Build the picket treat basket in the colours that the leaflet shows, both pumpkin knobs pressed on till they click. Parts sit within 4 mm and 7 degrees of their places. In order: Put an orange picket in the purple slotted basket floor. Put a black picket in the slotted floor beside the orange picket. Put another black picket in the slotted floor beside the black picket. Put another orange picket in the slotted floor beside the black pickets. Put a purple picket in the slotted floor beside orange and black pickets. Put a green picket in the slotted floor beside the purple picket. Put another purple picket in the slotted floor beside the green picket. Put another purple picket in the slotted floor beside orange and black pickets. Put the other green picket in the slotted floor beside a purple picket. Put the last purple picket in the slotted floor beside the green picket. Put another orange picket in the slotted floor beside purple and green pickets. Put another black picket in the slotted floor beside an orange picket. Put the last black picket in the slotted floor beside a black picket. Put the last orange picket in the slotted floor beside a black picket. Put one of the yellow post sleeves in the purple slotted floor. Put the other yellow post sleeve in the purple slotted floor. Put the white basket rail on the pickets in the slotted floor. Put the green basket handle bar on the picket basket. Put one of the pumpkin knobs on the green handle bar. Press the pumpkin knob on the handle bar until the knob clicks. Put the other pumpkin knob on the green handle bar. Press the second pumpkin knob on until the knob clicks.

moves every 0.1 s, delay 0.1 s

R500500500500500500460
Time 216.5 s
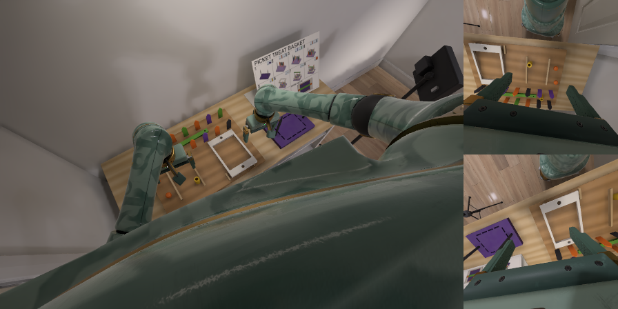C564 R526675355500600500410500457110e577587313 L453655305499600500410499457110e446607233 E475565

R502505496501497500460
R506514490502493499460
R511524484504488499464
R514530479505485499500 L500499499
R516532477506482498500
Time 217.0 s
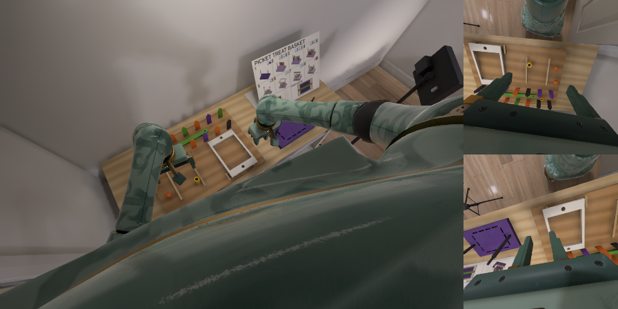C564 R530684349501600505418503444034e579590309 L453655305499600500410499457110e446607233 E475565

R515531477507482498500
R515529477507482499500
R515526478507482499500
R515523479507482498500
R514521479508482498500
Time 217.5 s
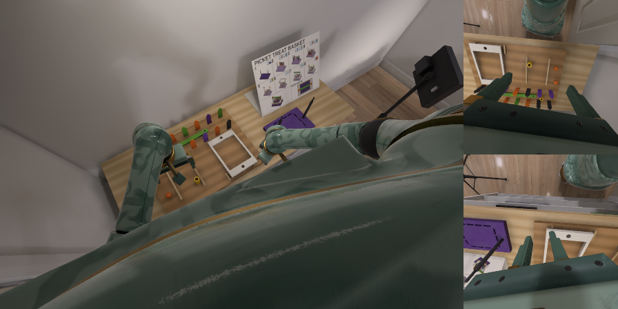C564 R538699338500598518440514421034e582594301 L453655305499600500410499457110e446607233 E475565

R512518480508482498500
R512515481508482499500
R511512482508482499500
R511510483508482498500
R510508484508482498500
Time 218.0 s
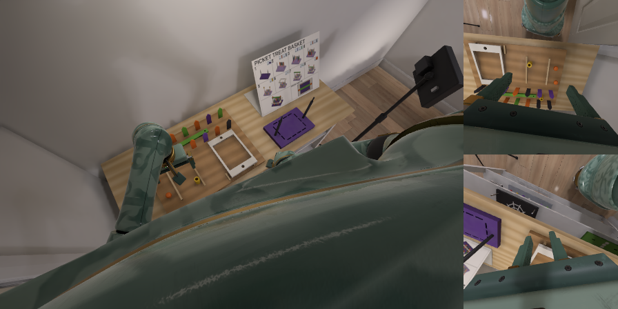C564 R544707328495595531470528409034e586596294 L453655305499600500410499457110e446607233 E475565

R509507485508483499500
R507505485509483499500
R506503486509482499500
R505501486509482500500
R505500487508482500500
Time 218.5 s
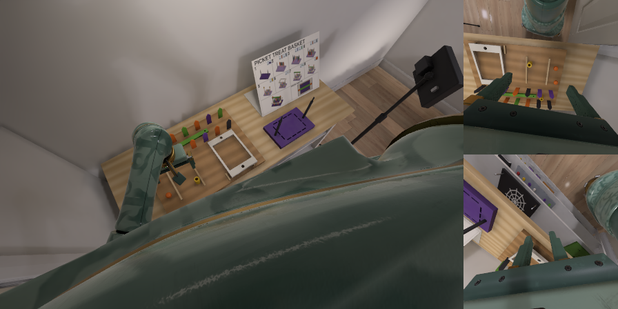C564 R548710320485589542500543410034e590598285 L453655305499600500410499457110e446607233 E475565

R504498487508482500500e508499490
R503497487508482500500e508498491
R502496486508482500500e508498490
R501496486508482501500e508498491
R500495486507482501500
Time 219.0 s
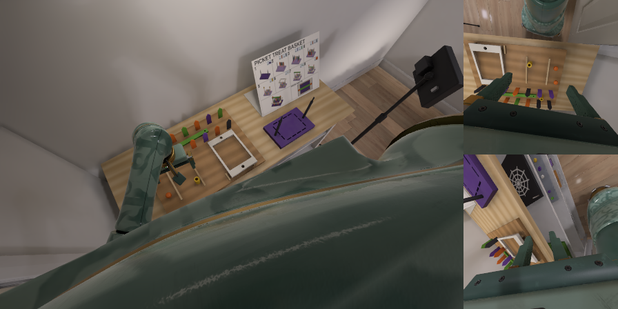C564 R550708313470583547527555421034e594597280 L453655305499600500410499457110e446607233 E475565

R499494485506481501500
R499494485506481502500
R499494483505481503500
R500494483504481503500
R500493483503481502500
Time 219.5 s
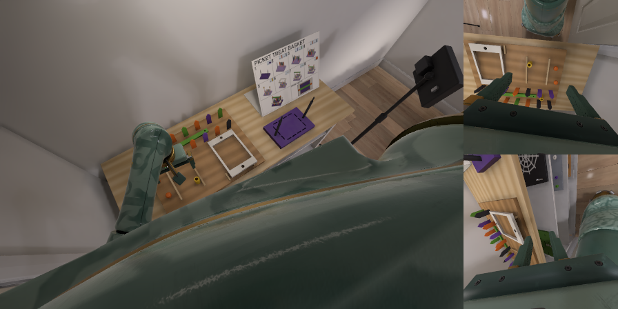C564 R550706305452577542549563440034e598594280 L453655305499600500410499457110e446607233 E475565

R500494484501484502500
R500495487501487502500
R501497492500492502500
hold
R500499499500499500500
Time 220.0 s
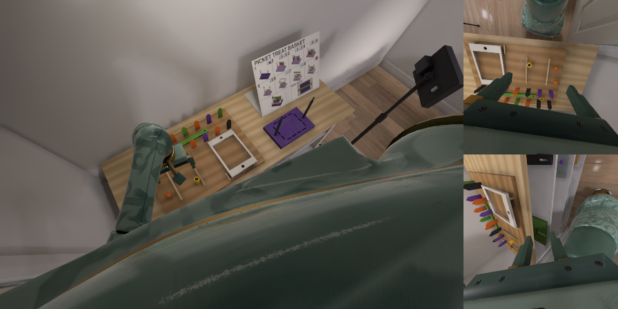C564 R550704300443575533558565451034e599592283 L453655305499600500410499457110e446607233 E475565

R500500499
hold
Le494499501
Le486499502
L500500500e481499503
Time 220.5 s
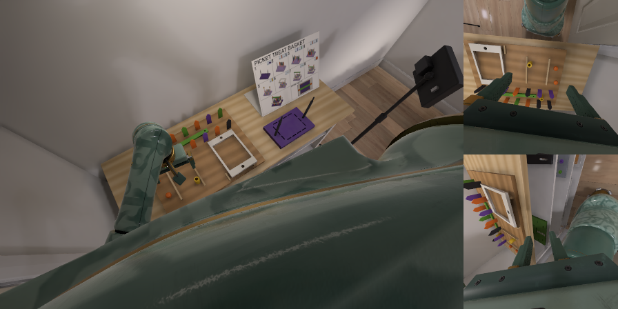C564 R550704299443575533558565452034e599592283 L453655305499600500410499457110e443607234 E475565

Le487499502
hold
hold
hold
B500499499
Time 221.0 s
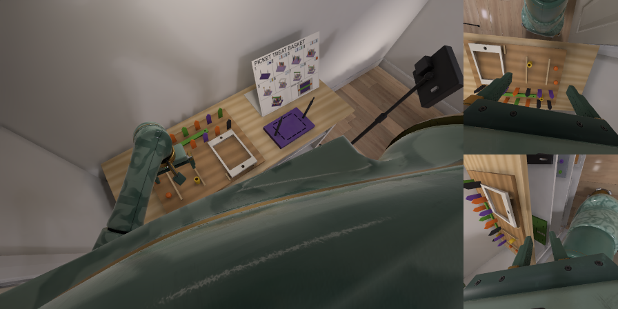C564 R550704299443575533558565452034e599592283 L453655305499600500410499457110e440607234 E475565

B501496497
B503491494
B504485491
B505478487
B507473484
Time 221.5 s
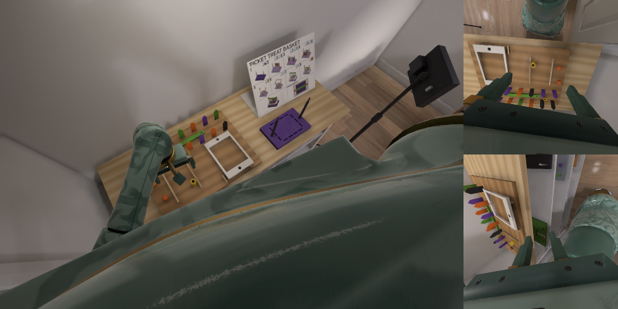C564 R550704300443575533558565452034e600592284 L453655305500600500410500457110e441607234 E475565

B508468481
B509463478
B510459474
B511455472
B512452470
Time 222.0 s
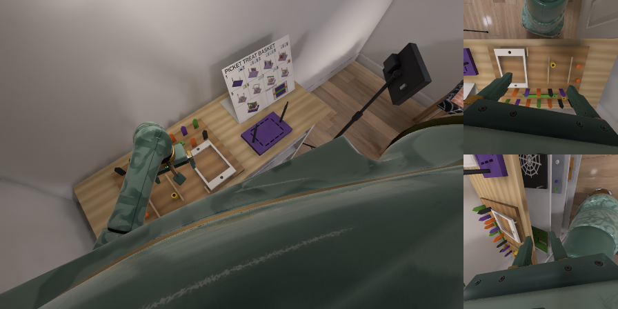C564 R550704300443575533558565452034e600592284 L453655305499600500410499457110e441607234 E475565

B513449469
B513447467
B513445467
B513444466
B513443466
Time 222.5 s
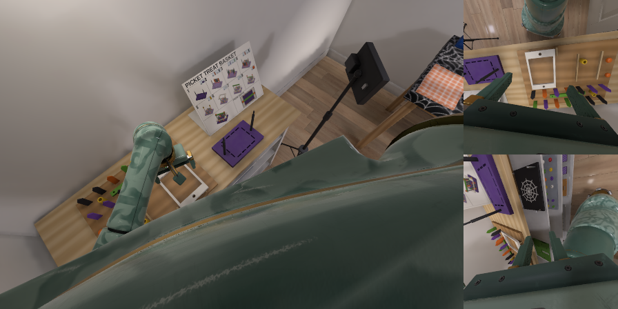C564 R550704299443575533558565452034e599592283 L453655305499600500410499457110e440607234 E475565

B513444465
B513445466
B513447467
B513449469
B512451471
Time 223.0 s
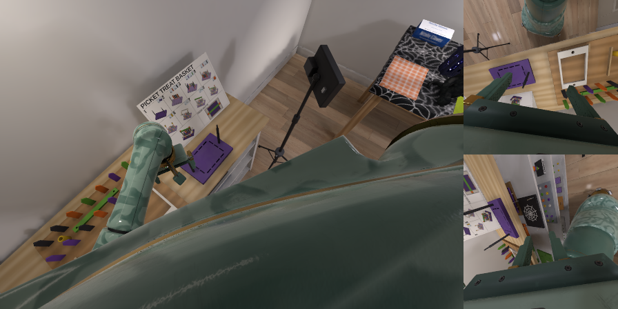C564 R550704299443575533558565452034e599592283 L453655305499600500410499457110e440607234 E475565

B511455473
B510459475
B509464477
B508468480
B507473483
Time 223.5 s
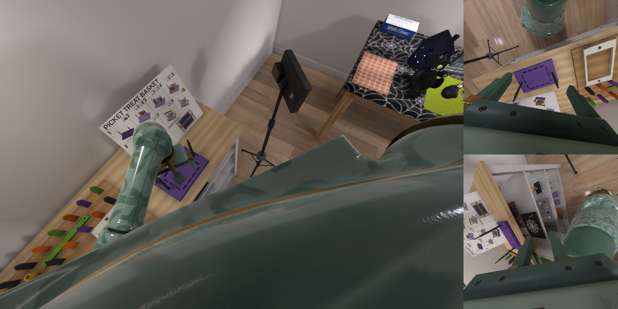C564 R550704299443575533558565452034e599592283 L453655305499600500410499457110e440607234 E475565

B505478487
B504484490
B503490494
hold
hold
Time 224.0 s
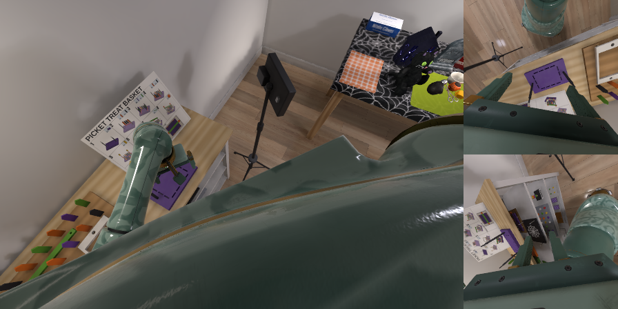C564 R550704299443575533558565452034e598592283 L453655305499600500410499457110e439607234 E475565

hold
hold
hold
hold
hold
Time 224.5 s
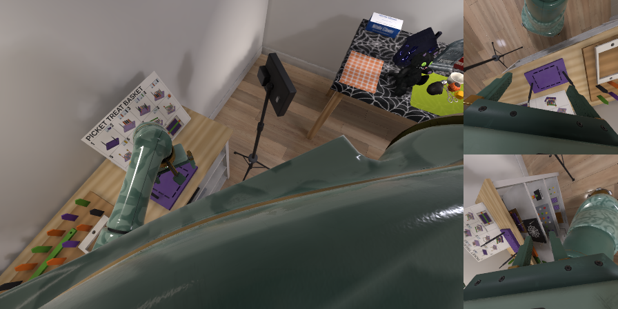C564 R550704299443575533558565452034e599592283 L453655305499600500410499457110e440607234 E475565

hold
hold
L499500501
L498500503502501501500
L495499506503502502500
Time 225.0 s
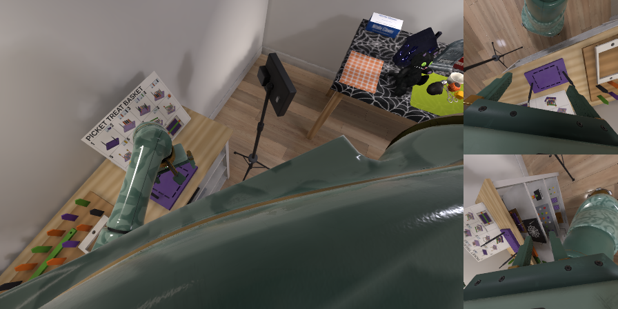C564 R550704299443575533558565452034e599592283 L453655306499600501410499457110e439607234 E475565

L491499509505503503500
L487499512507504505500
L484499516509506506500
L482497520511507507500e485498500
L480495523513509509500e484497500
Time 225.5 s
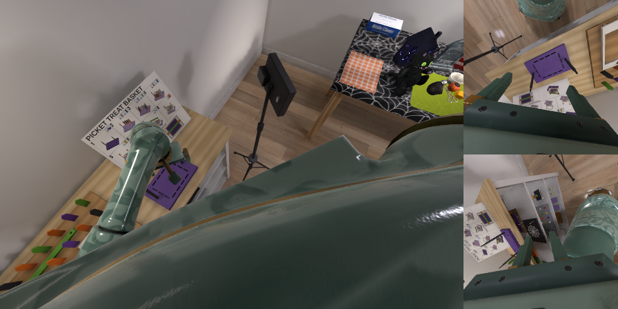C564 R550704299443575533558565452034e599592283 L446655313490598514406496465110e433606235 E475565

L477493526514511510500e480496500
L475491529516514512500e476495500
L473487531517516514500e473494500
L473483533519519516500e471492499
L474479534520522518500e469490499
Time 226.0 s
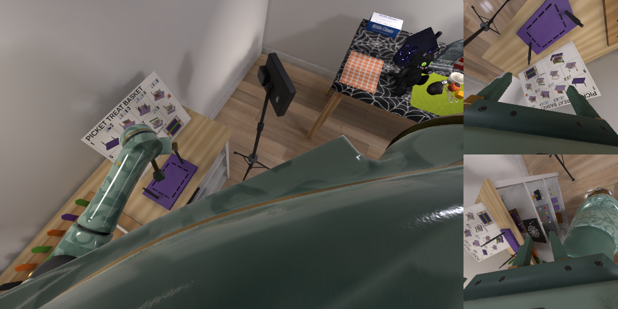C564 R550704299443575533558565452034e599592283 L433649329477586545403480487110e421603235 E475565

L477475534520525521500e468488498
L481472531519528523500e467486497
L485469528519531525500e466484496
L490468523518534527500e466482494
L495469517518536530500e466480493
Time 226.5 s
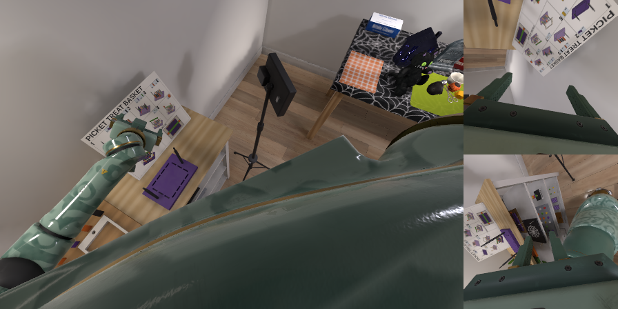C564 R550704299443575533558565452034e599592283 L423634344481554582423440522110e404595234 E475565

L499470510517538532500e466478492
L502471502516539533500e467476490
L504471496515539534500e469475489
L503473490515538534500e471474489
L500474485515538535500
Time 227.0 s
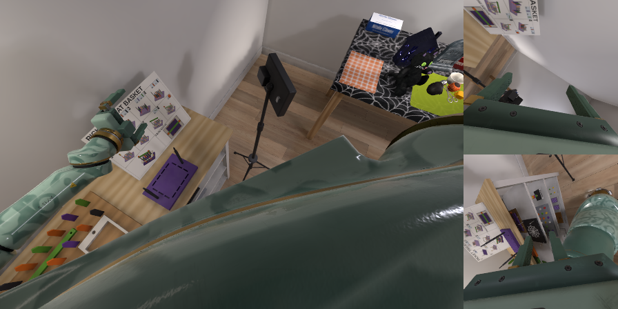C564 R550704299443575533558565452034e599592283 L424620345518528594493405530110e388583229 E475565

L496476480514537536500
L491479476513536536500
L485483473511535536500e481476486
L478487469508533536500e483476486
L471493466505531536500e485477485
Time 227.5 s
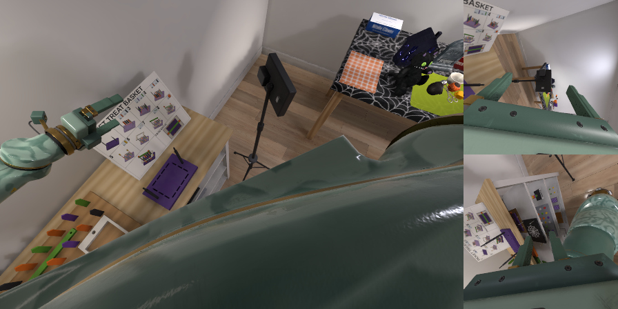C564 R550704299443575533558565452034e599592283 L418610332554536576562422493110e376569222 E475565

L463497464502529536500e486476485
L455500461498526535500e487475486
L449500459495523533500e489476485
L445499458492520531500e491478485
L442496457490517528500e492478486
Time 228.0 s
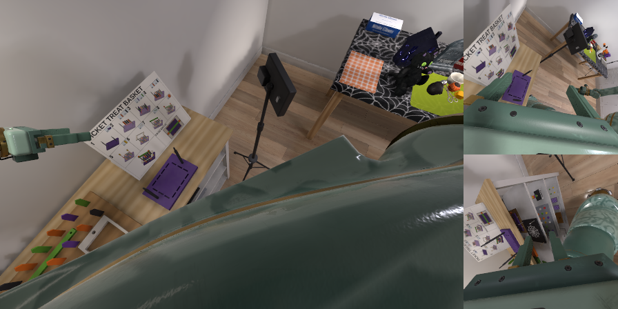C564 R550704299443575533558565452034e599592283 L395609312549572549586468460110e370557214 E475565

L442492457488514526500e494480486
L444489457487511523500e495481487
L447486458486508520500e496483488
L451483459487505518500e497486487
L456481461487503516500e498487488
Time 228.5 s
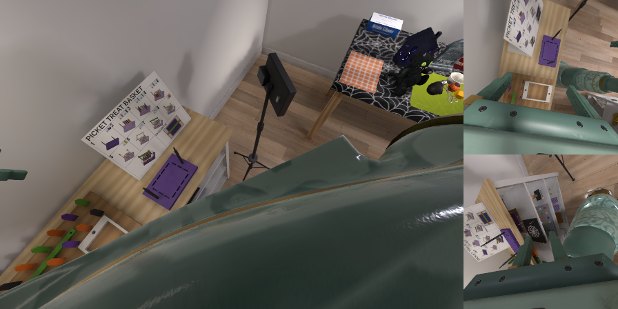C564 R550704299443575533558565452034e599592283 L367604290522595523586492449110e368547206 E475565

L462481464488502513500e499488489
L468482468490500510500e499490491
L473483472491499509500e500492490
L478484476492499507500
L484487481494499505500
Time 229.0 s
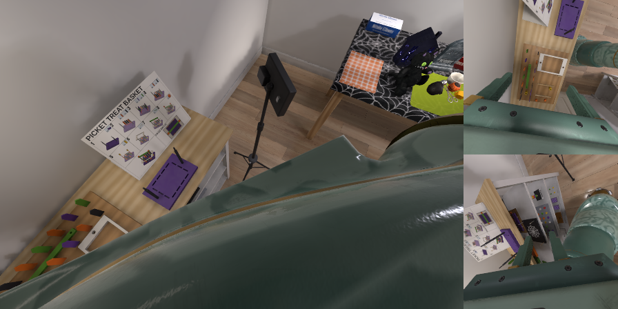C564 R550704299443575533558565452034e599592283 L350595273504600505586499449110e367542201 E475565

L488490485495498504500
L492493490
L496496495498499502500
L499498498499500501500
hold
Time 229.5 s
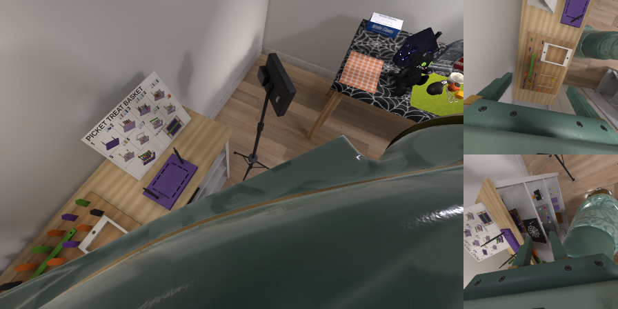C564 R550704299443575533558565452034e599592283 L347592268500600500587500451110e367540199 E475565

hold
hold
R500502500 L500502500
R500505500e501505500 L500505500e500508500
R500508500e502509500 L500508500e500512500
R500511500e502512500 L500511500e500514500
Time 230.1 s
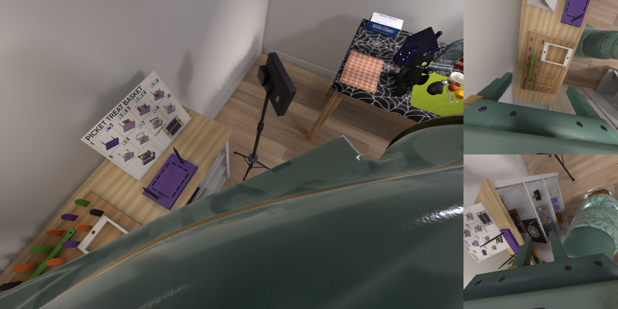C564 R550704299443575533558565452034e599592283 L347592268500600500587500451110e367541199 E475565

R500514500e500515500 L500514500e500514500
R500518500e500519500 L501518500e500518500
R500521500e500521500 L500521499e500521500
R500524500e498524499 L500524499e500522500
R500527499e495526499 L500527500e500523500
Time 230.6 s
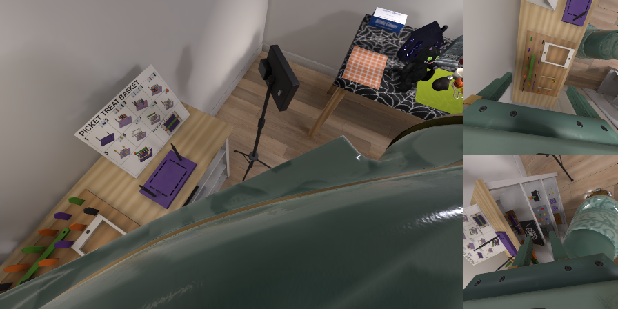C564 R550704299443575533558565452034e599593283 L347592268500600500587500451110e367541199 E475565

R500525499e496525500 L500525500e500523500
R501523500e499523500 L500523500e500522500
R501522501e500522500 L500522500e500521500
R501522500e500522500 L501522500e500522500
R500522500e500522500 L501521500e500522500
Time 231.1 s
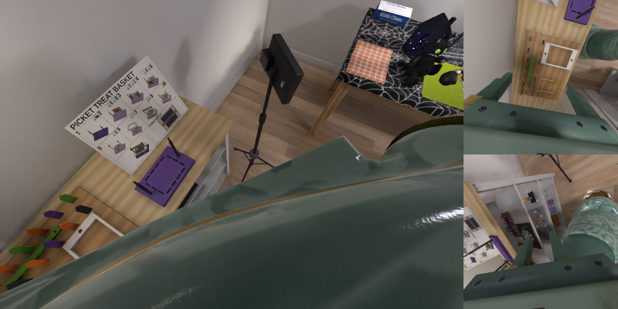C564 R550706299443575533558565452034e598594283 L347594268500600500587500451110e367541199 E475565

R500522500e500522500 L500521500e500522500
R500521500e501521500 L500520500e500521500
R500521499e501521500 L500521499e500521500
R501522499e500522500 L500522499e500522500
R501522499e500522501 L500522500e500522500
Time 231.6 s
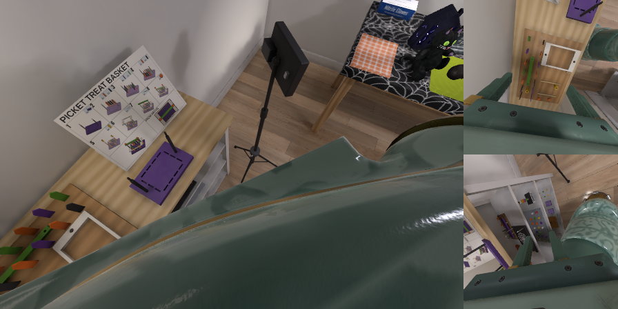C564 R550706299443575533558565452034e598592282 L347593268500600500587500451110e367540198 E475565

R500522500e500522501 L500522500e500522501
R500521500e501522501 L500522500e500522500
R500522500e500522500 L500523500e500522500
R501522500e500522500 L500522500e499522501
R500521500e500521501 L501521500e499522501
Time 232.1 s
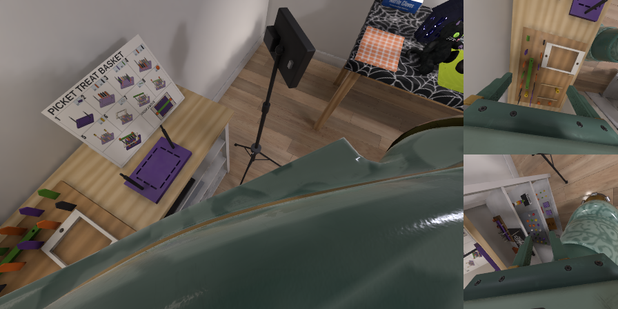C564 R551706298443575533558565452034e598594282 L347594267500600500587500451110e368541197 E475565

R500520500e501520501 L501520500e499521500
R500522500e499522501 L500522500e499521500
R501522500e499522501 L500522500e499521501
R500521500e500521501 L500521500e499521501
R500520500e501520501 L500519500e499521500
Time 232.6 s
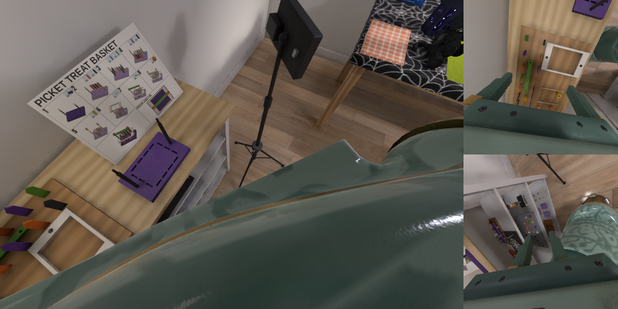C564 R552706296443575533558565452034e599594281 L348594266500600500587500451110e368541196 E475565

R500522499e500521501 L500521500e499521500
R501523499e499522501 L500523499e499521500
R500521500e500521501 L500521500e499521500
R500521500e500521501 L500521500e499521501
R500521500e500521501 L500521500e499521501
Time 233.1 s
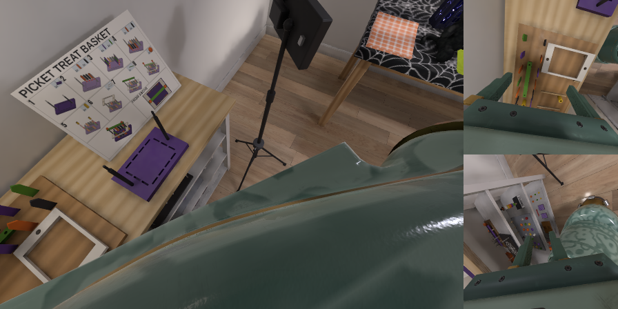C564 R553706294443575533558565452034e599593280 L349593264500600500587500451110e368540194 E475565

R500522500e500522501 L500522499e499521501
R500522500e500522502 L500522500e499521501
R500523500e499523502 L500523500e499522501
R500522500e499522502 L500522500e499522501
R500521500e500521502 L500521499e499521500
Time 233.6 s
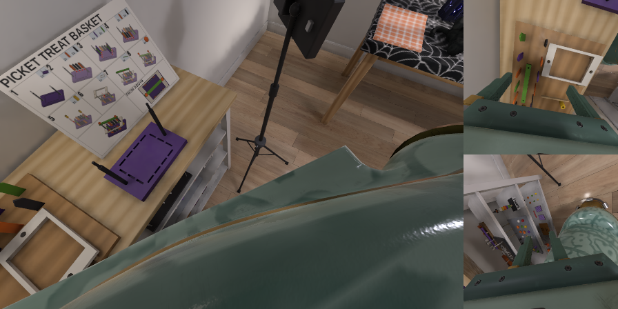C564 R554705292443575533558565452034e600593278 L350593261500600500587500451110e369540191 E475565

R500521500e500521502 L501522499e499520500
R500521500e500521502 L501521500e499520501
R500522500e499522502 L500521500e499520501
R500521500e500521502 L500521500e499520500
R500519500e502520503 L500519500e499519500
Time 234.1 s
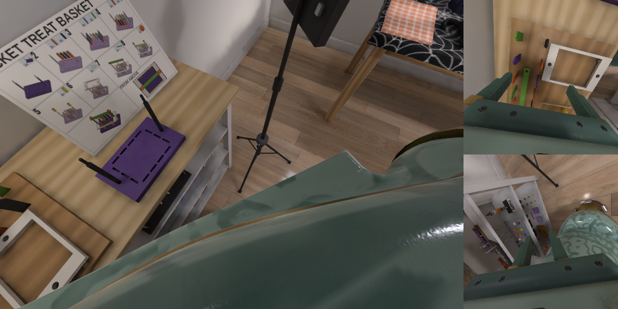C564 R555705289443575533558565452034e601593276 L352593258500600500587500451110e370538188 E475565

R500515500e505517503 L500515500e499518500
R500512500e503513502 L500512499e499515500
R500509500e501509501 L501508499e499509500
R501506500e499506501 L501505499e500505500
R500503500
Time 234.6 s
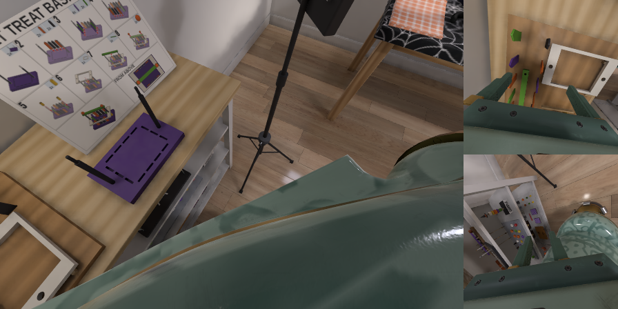C564 R556703287443575533558565452034e604591275 L353591256500600500587500451110e371537185 E475565

L500501500
hold
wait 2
E508498
E528494
E558487
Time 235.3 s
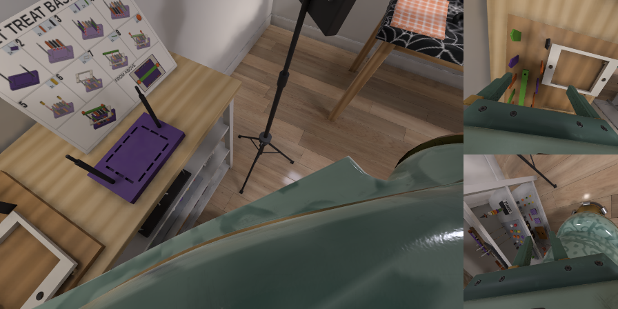C563 R558703285444575535557565450034e605592271 L354591260500600500585500448110e369537189 E476565

E592479
E621472
E644467
E657464
E660463
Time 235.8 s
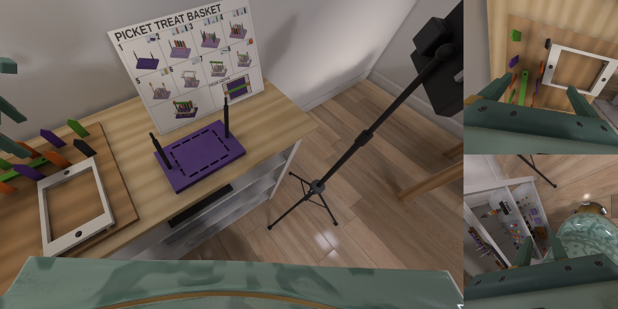C555 R576706240474575561517565426034e607594201 L395594337500600500540500408110e367540270 E511556

E652465
E634469
E608475
E574483
hold
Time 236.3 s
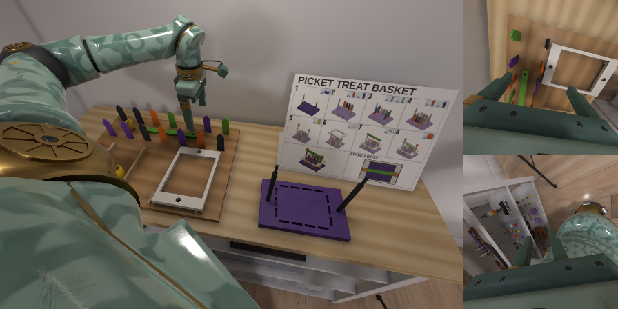C546 R564709187518575563467565432034e564597138 L485597377500600500473500404110e421543343 E550548

hold
hold
hold
hold
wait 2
L499508500500500500460
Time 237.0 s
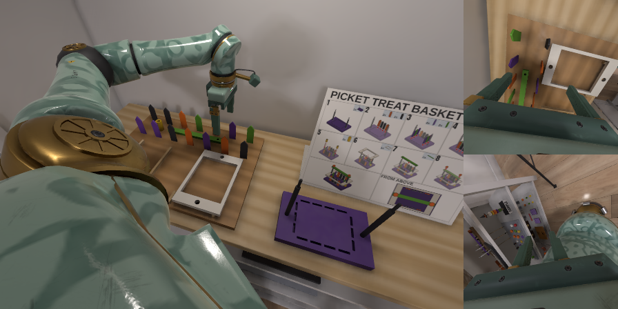C546 R562709183522575562463565434034e559598134 L494597377500600500467500405110e428543347 E554547

L499517499500500500460
L500517499500500500460
L500512500500500500460
L500508500500500500467
L500505500
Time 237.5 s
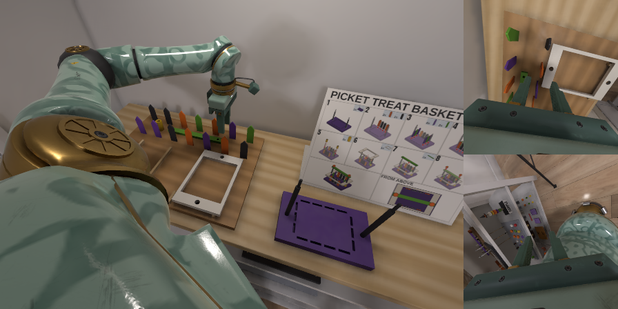C546 R562709183522575562463565434034e559598134 L494604377500600500468500405020e428544347 E554547

L500502500
hold
hold
hold
hold
L500508499
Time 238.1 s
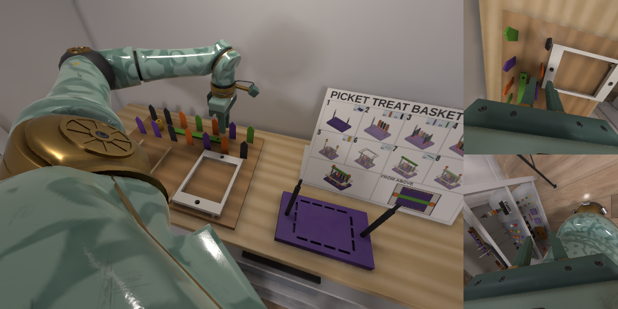C546 R562709183522575562463565434034e559598134 L494605377500600500468500405020e428545347 E554547

L500517499
L500522498
L500523499500499500500
L500521498
L500518499
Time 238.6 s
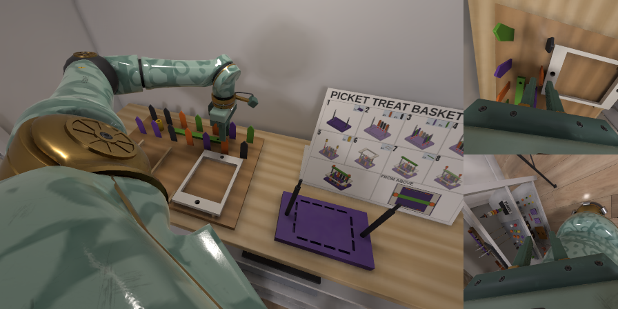C546 R562709183522575562463565434034e559598134 L494615377500600500468500405020e429547347 E554547

L500510499
L500503500
hold
L499500500500500500480
hold
hold
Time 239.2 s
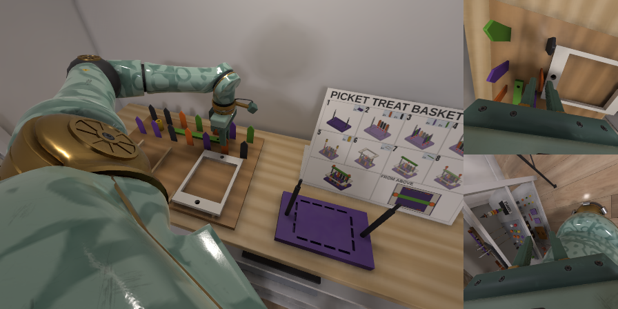C546 R562709183522575562463565434034e559598134 L494618377500600500468500405004e429548347 E554547

hold
L500498499
L500489500
L500477500
L500464500
L501456499
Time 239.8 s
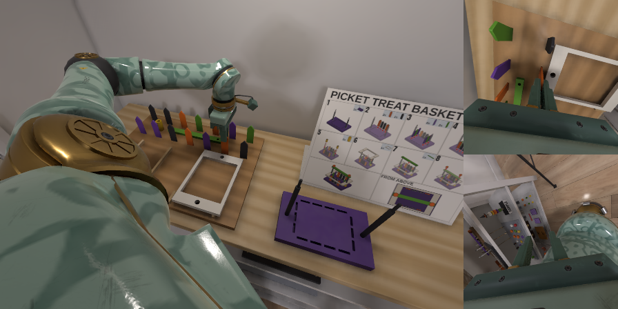C546 R562709183522575562463565434034e559598134 L494612377500600500468500405004e428546347 E554547

L507451495
L514452489
L526465478
L537480469
L543492465
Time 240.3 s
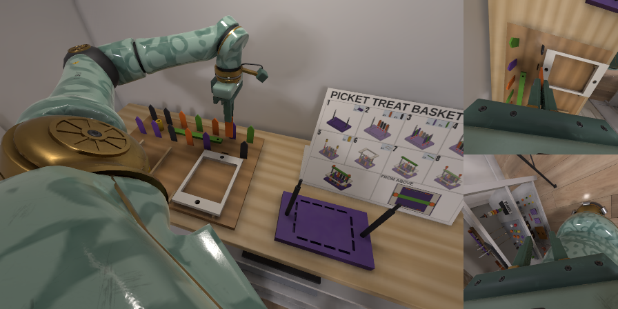C546 R562709183522575562463565434034e559598134 L502590370500600500468500405004e435546350 E554547

L544497464500500500500
L544498464
L544498463e544508507
L544499463500499499500e544499506
L544499464e545495504
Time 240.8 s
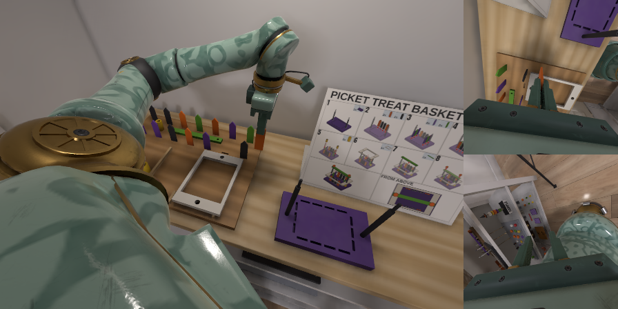C546 R562709183522575562463565434034e559598134 L525588351500600500469500405004e457551354 E554547

L544499464e548496501
L544499464500500500500e550498497
L543500464e549496494
L541504465
L531520474
